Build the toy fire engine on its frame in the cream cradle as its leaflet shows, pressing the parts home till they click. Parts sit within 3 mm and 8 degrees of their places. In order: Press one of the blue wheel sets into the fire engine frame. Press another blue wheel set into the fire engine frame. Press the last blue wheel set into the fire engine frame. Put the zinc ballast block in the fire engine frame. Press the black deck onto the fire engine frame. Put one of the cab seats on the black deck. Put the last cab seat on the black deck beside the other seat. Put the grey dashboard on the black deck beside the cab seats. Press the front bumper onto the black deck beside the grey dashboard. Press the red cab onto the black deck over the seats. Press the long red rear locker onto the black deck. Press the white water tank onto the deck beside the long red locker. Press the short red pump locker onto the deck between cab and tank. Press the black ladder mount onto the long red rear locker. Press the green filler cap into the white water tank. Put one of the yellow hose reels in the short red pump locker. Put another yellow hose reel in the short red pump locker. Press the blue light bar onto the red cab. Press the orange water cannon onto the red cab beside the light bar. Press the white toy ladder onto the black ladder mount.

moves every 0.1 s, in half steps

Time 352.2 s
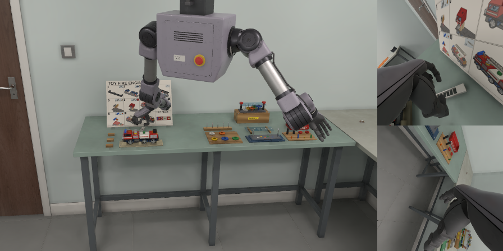C523 R668687655547576455536530588096t515488623i526605624m505606625r484606622l460602603e609629581 L433726774500600500600500501019t515477608i523430610m505457574r489460566l473462559e456648698

L499528498
L499514498
L500506500
L500502500
hold
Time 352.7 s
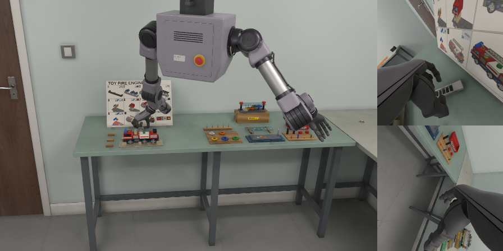C523 R668687655547576455536530588096t515488623i526605624m505606625r484606622l460602603e609629581 L433731774499600500600501501019t515477608i523430610m505457574r489460566l473462559e458647700

hold
hold
L499510498500498500500
L500520494
L500524494
L501522498
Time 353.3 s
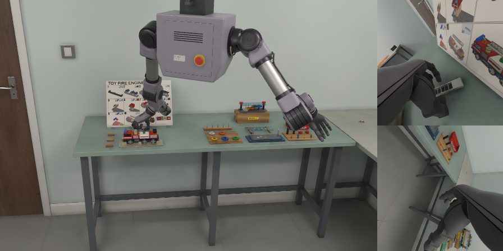C523 R668687655547576455536530588096t515488623i526605624m505606625r484606622l460602603e609629581 L433734773499600500600501502019t515477608i523430610m505457574r489460566l473462559e459646702

L500514500
hold
L499500498499500498500
hold
hold
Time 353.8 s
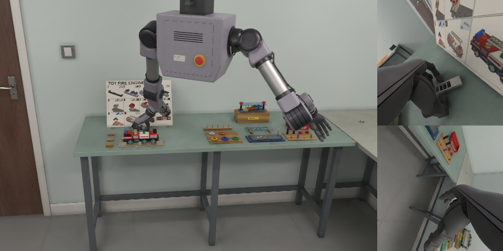C523 R668687655547576455536530588096t515488623i526605624m505606625r484606622l460602603e609629581 L433735773500600500600500502019t515477608i523430609m505457574r489460566l473462559e459646703

hold
L500502500t500497500i500503500
Lt500495500i500505500
hold
Li500504500
Li500504500
